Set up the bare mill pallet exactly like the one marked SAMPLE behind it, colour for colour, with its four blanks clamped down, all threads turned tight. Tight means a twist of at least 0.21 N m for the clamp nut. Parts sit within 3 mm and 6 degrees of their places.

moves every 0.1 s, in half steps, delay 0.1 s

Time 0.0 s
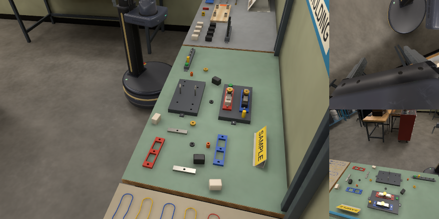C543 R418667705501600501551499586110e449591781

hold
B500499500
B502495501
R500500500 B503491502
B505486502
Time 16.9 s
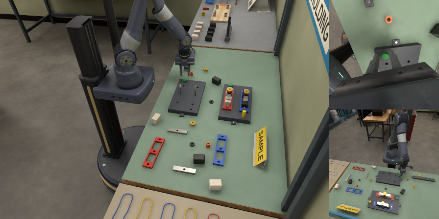C543 R520729574500600499599500489032e477598564

R516466603
R516474605
R516482605
R516492605
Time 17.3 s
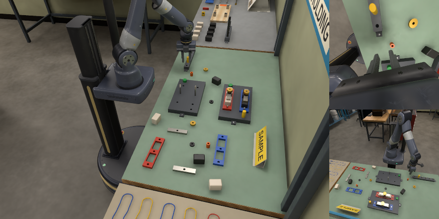C543 R524721597500600499599500489029e474598572

R516508599
R514522589
R510532558
R505532526
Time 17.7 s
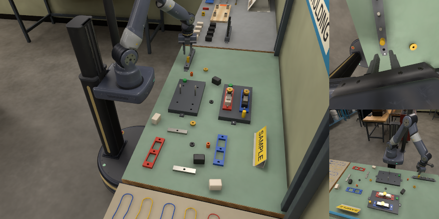C543 R527722619500600499599500489029e479604583

R502520506
hold
hold
hold
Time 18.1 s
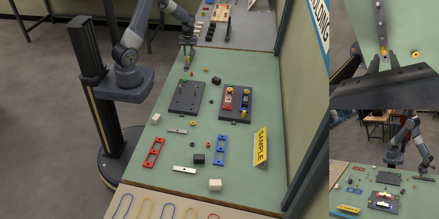C543 R528727623500600500599500489029e481607587

R498514500
R498530500
R498538500
R498534498
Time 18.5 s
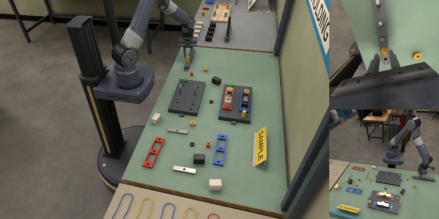C543 R528732623500600500599500489029e483608588

R500526498
R500516498
R500506500
hold
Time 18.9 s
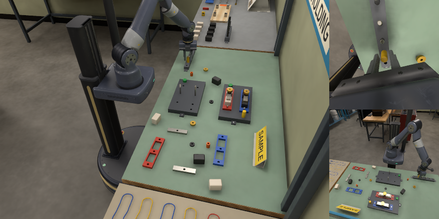C543 R528737623500600500599500489029e486611590

hold
R498498498500500500480
hold
hold
hold
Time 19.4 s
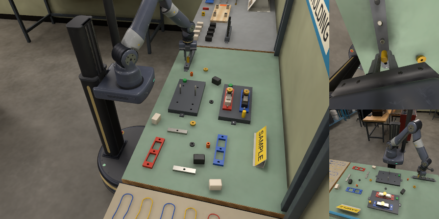C543 R528737623500600500599500489018e486611590

hold
hold
R498482498
R498464494
R497450474
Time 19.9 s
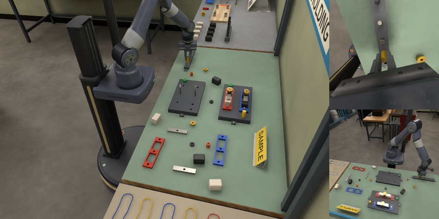C543 R528736623500600500599500489017e485611590

R496446446
R497452422
R496460408
R494468400
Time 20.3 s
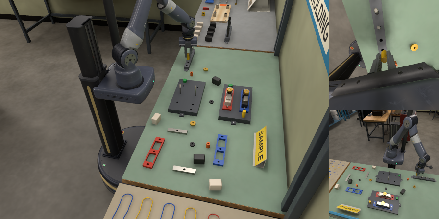C543 R527725613500600500599500489017e480603581

R494474398
R494478396
R494482396
R493486394
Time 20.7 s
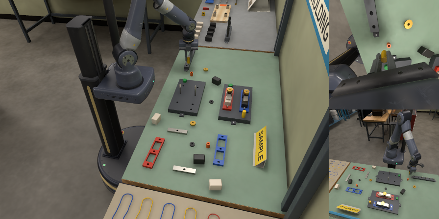C543 R526719591500600501599500489017e474597568

R493488392
R495490392
R497492394
R495494392
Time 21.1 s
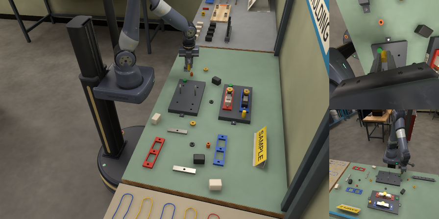C543 R525716568500600501599500489017e469594558

R495496394
R495500392
R495502394
R497506394
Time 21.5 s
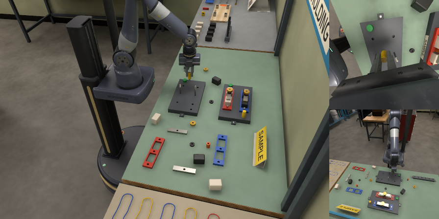C543 R524715544500600501599500489017e468594550

R497510394
R494518396
R496524396496500500500
R496536408
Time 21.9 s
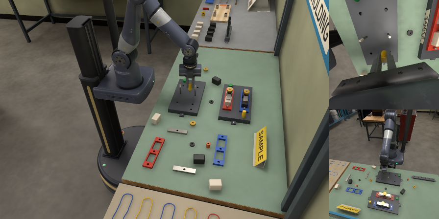C543 R523718522500600501599500489017e471596541

R497546422
R498544450
R499534476
R498520494
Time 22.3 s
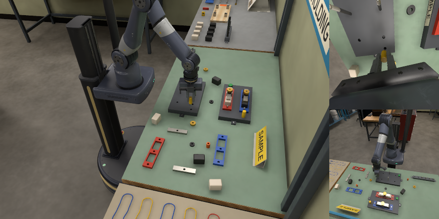C543 R523726506500600500599500489017e478601531

R500506500
hold
hold
hold
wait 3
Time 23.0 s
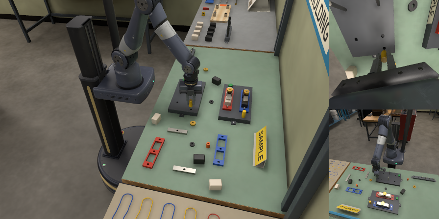C543 R523729505500600500599500489017e479602530

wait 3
R500506504
R502512508502500500500
R502514506
R500510502
R500508500
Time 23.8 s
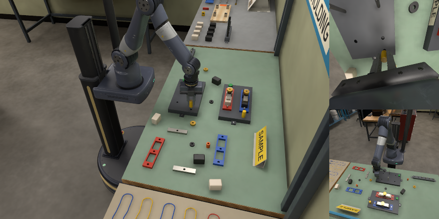C543 R523732506500600501599500489017e481603529

R500510500
R498512500
R498514500
R498512500
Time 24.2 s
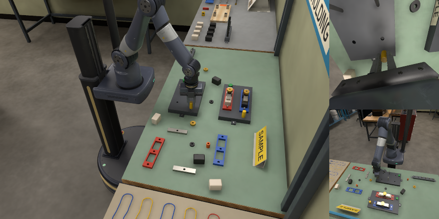C543 R523734506500600500599500489017e483604529

R498510500
R498506500
hold
hold
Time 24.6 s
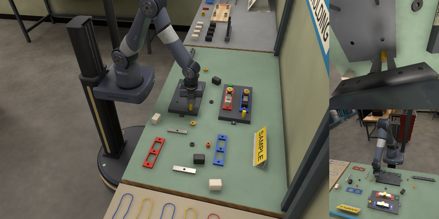C543 R523736506500600501599500489017e484605528

R498500500500500500510
hold
hold
R500500500
R500490500
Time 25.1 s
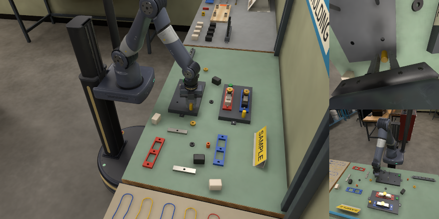C543 R523736506500600501599500489027e484605528

R500474500
R498466500
R498474502
R500472506
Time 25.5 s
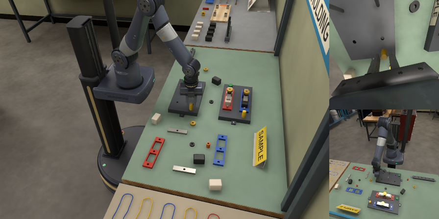C543 R523732506500600501599500489027e481603529

R499462516
R500452540
R503454570
R506460592500498500497
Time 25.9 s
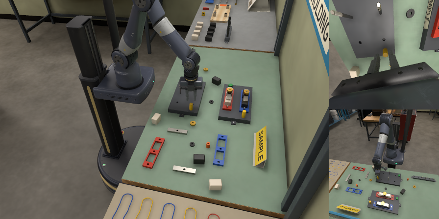C543 R524724510500600501599500489027e476599534

R506472600
R506480602500500500500
R504486604
R506492604
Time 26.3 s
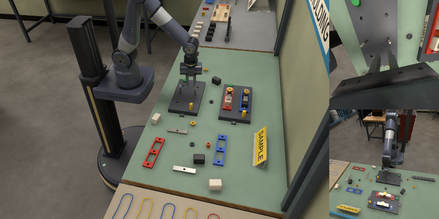C543 R525717531500600499599500489024e470595546

R506496604
R506498604
R505500606
R506502604
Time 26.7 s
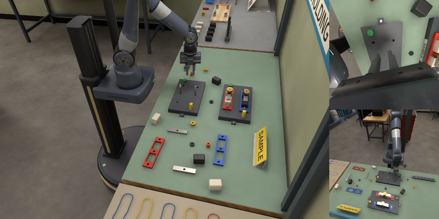C543 R526716554500600499599500489024e469594554

R506504604
R507506606
R508510604
R506512604
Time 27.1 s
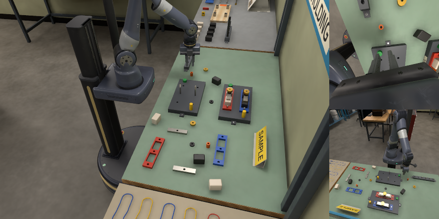C543 R527716577500600499599500489024e471596563

R506512604504500498500
R506514602
R506518604502500500500
R508522604
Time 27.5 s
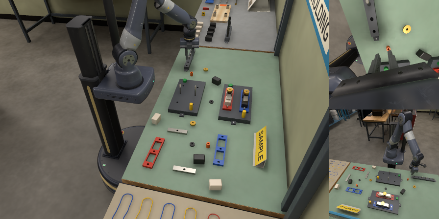C543 R528719600500600500599500489024e476599573

R508524600
R506530594
R504536586
R503538566
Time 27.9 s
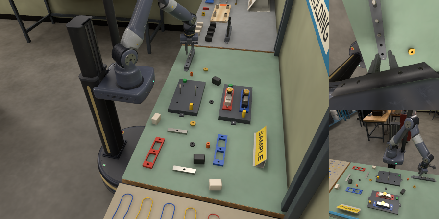C543 R530725623500600499599500489024e482606586

R502536540
R501524516
hold
hold
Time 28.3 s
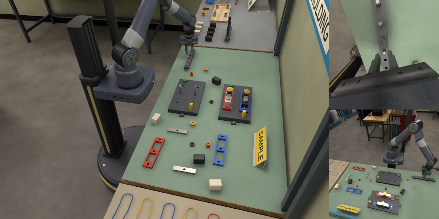C543 R530732633500600499599500489024e485613594

hold
hold
hold
R498498496
hold
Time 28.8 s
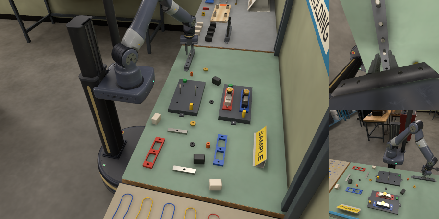C543 R530732633500600500599500489024e485613594

hold
hold
R498510496
R498524494
R500528496
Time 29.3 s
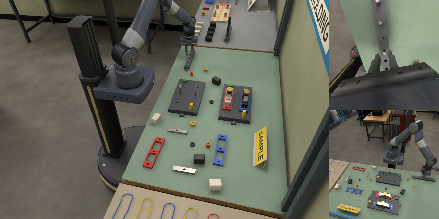C543 R530734632500600500599500489024e486613594

R500528498
R498520498
R498512498
hold
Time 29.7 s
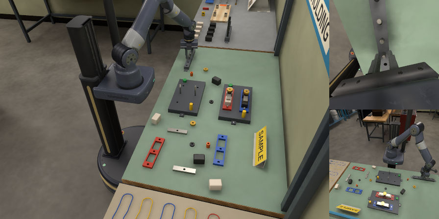C543 R530740632500600500599500489024e488616596

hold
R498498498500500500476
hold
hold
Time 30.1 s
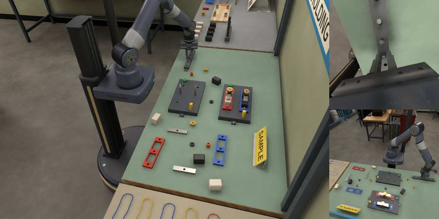C543 R530740632500600500599500489014e488616596

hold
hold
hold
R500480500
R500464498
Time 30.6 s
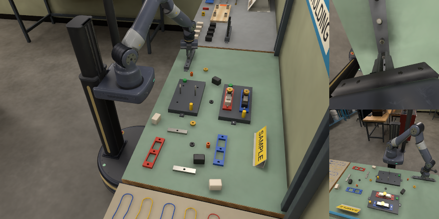C543 R530740632500600500599500489009e488616596

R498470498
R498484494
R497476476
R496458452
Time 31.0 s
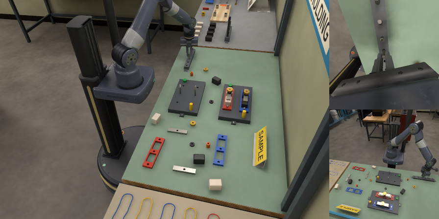C543 R530734632500600500599500489010e486613594

R495450426
R496450406
R494454398
R495458394
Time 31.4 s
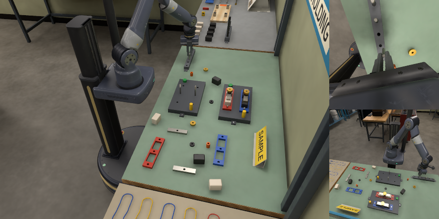C543 R530725617500600500599500489009e481605583

R495462392
R495466392
R495470392
R495472390
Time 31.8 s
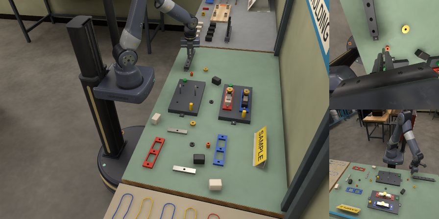C543 R529716594500600501599500489009e474598569

R495474388
R495478388
R495482386
R495486386
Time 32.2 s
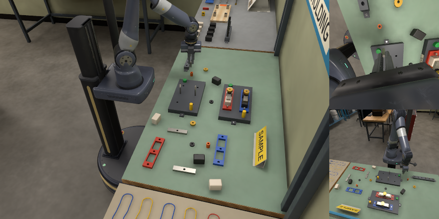C543 R528711570500600501599500489009e467594559

R495492388
R495498386
R495508388
R497518388
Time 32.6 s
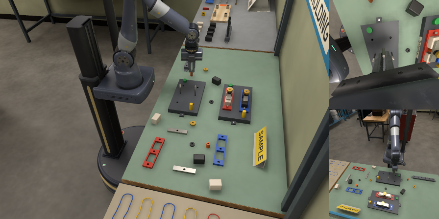C543 R527709546500600501599500489009e465593551

R496534396
R496550402
R497568422
R498580446
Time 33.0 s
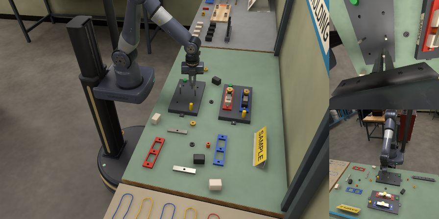C543 R526718521500600501599500489009e474597539

R501570472
R500548490498500500500
R500522496
hold
